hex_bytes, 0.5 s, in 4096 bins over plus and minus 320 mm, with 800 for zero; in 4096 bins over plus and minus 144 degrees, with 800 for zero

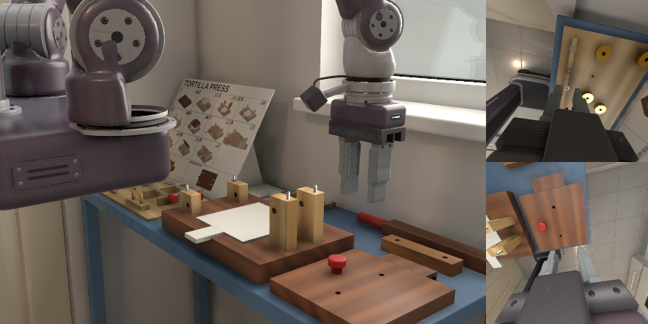R 166 220 732, -1 100 0, 59 0 -81, 40. L -358 361 1359, 0 100 -1, 80 0 60, 26. Base. Camera 409, 0 24 97, 100 1 0

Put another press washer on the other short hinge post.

80080080080080080093E7F57F8833800800800B94800800800
